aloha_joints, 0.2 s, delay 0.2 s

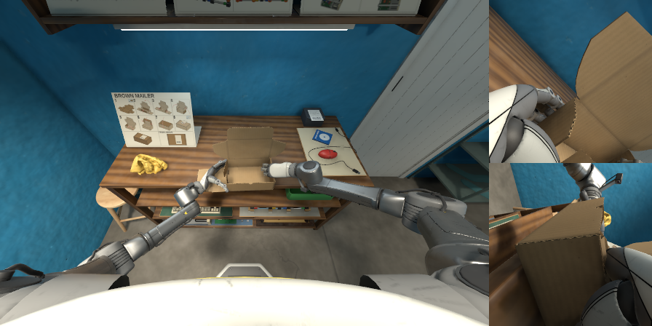R joints 33 48 -72 85 -37 8 34, 617 -132 851, 68 16 -71, -13 99 10, 14, tips 16 36 133, 26 66 134, 6 66 134, -11 66 132. L joints 12 27 -46 72 -4 28 119, 582 74 864, 5 -100 -5, -100 -5 1, 104, tips 6 36 117, 26 -127 125, 6 -128 125, -11 -129 121. Torso joints 852. Base. Head 0 52. Camera 129 -1 1544, 61 0 -79, 0 -100 0
[0.207, 0.463, -0.797, 1.250, -0.067, 0.488, 2.073, 1.00, 0.006, 0.036, 0.117, 0.026, -0.127, 0.125, 0.006, -0.128, 0.125, -0.011, -0.129, 0.121, 0.582, 0.843, -1.249, 1.486, -0.652, 0.131, 0.595, 0.14, 0.016, 0.036, 0.133, 0.026, 0.066, 0.134, 0.006, 0.066, 0.134, -0.011, 0.066, 0.132, 0.852, 0.000, 0.000, 0.000, 0.001, 0.912]

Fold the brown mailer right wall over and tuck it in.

[0.211, 0.450, -0.796, 1.212, -0.053, 0.541, 2.062, 1.00, 0.004, 0.033, 0.119, 0.026, -0.125, 0.126, 0.006, -0.127, 0.125, -0.011, -0.128, 0.122, 0.569, 0.847, -1.230, 1.501, -0.657, 0.132, 0.582, 0.15, 0.016, 0.038, 0.133, 0.025, 0.067, 0.135, 0.007, 0.068, 0.135, -0.011, 0.065, 0.131, 0.852, 0.000, 0.000, 0.000, 0.001, 0.912]
